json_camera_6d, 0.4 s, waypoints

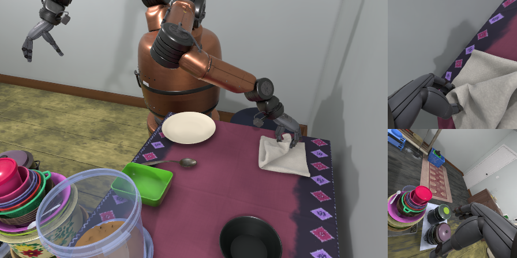R -504 -248 924, 2 80 60, -90 28 -34, 81, tips 13 -10 103, 18 89 104, 3 90 105, -11 90 102. L 311 49 917, 7 80 59, -95 -12 27, 20, tips 12 -22 104, 18 -55 106, 4 -55 105, -10 -55 102. Camera 617, -2 -80 -60
{"right": {"position": [-0.504, -0.248, 0.924], "rotation": [0.435, 0.533, -0.726, -0.900, 0.276, -0.337], "gripper": 0.081, "thumb": [0.013, -0.010, 0.103], "index": [0.018, 0.089, 0.104], "middle": [0.003, 0.090, 0.105], "ring": [-0.011, 0.090, 0.102]}, "left": {"position": [0.311, 0.049, 0.917], "rotation": [-0.290, 0.586, -0.756, -0.954, -0.120, 0.273], "gripper": 0.020, "thumb": [0.012, -0.022, 0.104], "index": [0.018, -0.055, 0.106], "middle": [0.004, -0.055, 0.105], "ring": [-0.010, -0.055, 0.102]}}

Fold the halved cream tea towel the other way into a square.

{"right": {"position": [-0.504, -0.248, 0.924], "rotation": [0.435, 0.533, -0.726, -0.900, 0.276, -0.337], "gripper": 0.081, "thumb": [0.013, -0.010, 0.103], "index": [0.018, 0.089, 0.104], "middle": [0.003, 0.090, 0.105], "ring": [-0.011, 0.090, 0.102]}, "left": {"position": [0.357, 0.056, 0.904], "rotation": [-0.290, 0.586, -0.756, -0.954, -0.120, 0.273], "gripper": 0.018, "thumb": [0.012, -0.024, 0.104], "index": [0.018, -0.055, 0.106], "middle": [0.004, -0.055, 0.105], "ring": [-0.010, -0.055, 0.102]}}
